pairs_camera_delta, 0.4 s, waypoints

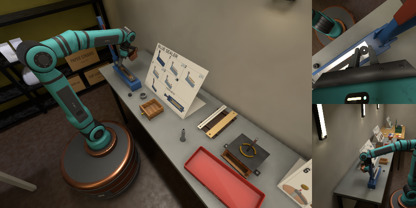R -278 -309 1142, -39 71 59, -23 -70 68, 24. Base. Camera 710, -9 -67 -74

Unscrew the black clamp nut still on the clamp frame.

position x=-2 y=+1 z=+2 rotation rx=-2.7 ry=-22.4 rz=-23.4 grip=-24 | base forward=+0 left=+0 turn_left=+0.0
